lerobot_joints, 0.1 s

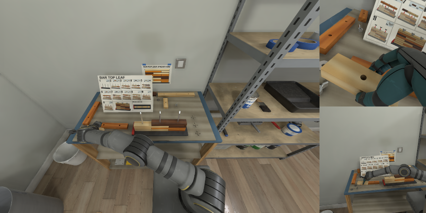R joints -64 67 8 44 -55 48 116, 391 586 87, 8 43 -90, 98 -19 0, 35, tips 13 15 104, 18 62 105, 4 63 105. Torso joints 590. Base. Head 0 47. Camera 19 158 712, 68 0 -73, 0 -100 0
{"j1.pos": -64.3, "j2.pos": 67.4, "j3.pos": 8.4, "j4.pos": 44.2, "j5.pos": -54.9, "j6.pos": 48.3, "j7.pos": 116.0, "grip.pos": 43, "thumb_x.pos": 12.5, "thumb_y.pos": 15.0, "thumb_z.pos": 104.3, "index_x.pos": 18.1, "index_y.pos": 62.4, "index_z.pos": 105.3, "middle_x.pos": 3.9, "middle_y.pos": 62.9, "middle_z.pos": 105.2, "t1.pos": 590.2, "forward.pos": 0.0, "left.pos": 0.0, "turn_left.pos": 0.0, "pan.pos": 0.0, "tilt.pos": 46.9}

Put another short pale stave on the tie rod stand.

{"j1.pos": -64.3, "j2.pos": 67.6, "j3.pos": 8.5, "j4.pos": 43.9, "j5.pos": -54.8, "j6.pos": 48.4, "j7.pos": 115.9, "grip.pos": 24, "thumb_x.pos": 13.7, "thumb_y.pos": 30.6, "thumb_z.pos": 101.2, "index_x.pos": 17.7, "index_y.pos": 51.7, "index_z.pos": 103.2, "middle_x.pos": 4.0, "middle_y.pos": 56.6, "middle_z.pos": 103.7, "t1.pos": 590.3, "forward.pos": 5.4, "left.pos": 30.7, "turn_left.pos": 0.1, "pan.pos": 0.0, "tilt.pos": 46.9}
